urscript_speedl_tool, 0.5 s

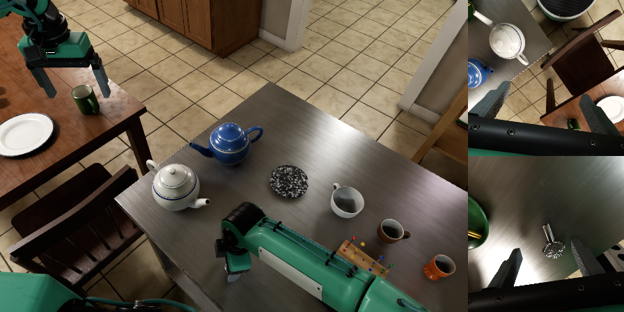R 2 783 271, -14 99 -1, 19 1 -98, 74. L -317 435 505, 2 100 -1, -100 2 -1, 104. Camera 811, 1 79 61, 100 -2 0

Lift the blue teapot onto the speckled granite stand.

speedl(in_tool([0.035, -0.113, -0.161, -0.01, -0.04, -0.04]), a=5) # right
rq_move(77) # right
speedl(in_tool([0.140, -0.128, 0.126, 0.33, 0.25, -0.90]), a=5) # left
rq_move(30) # left
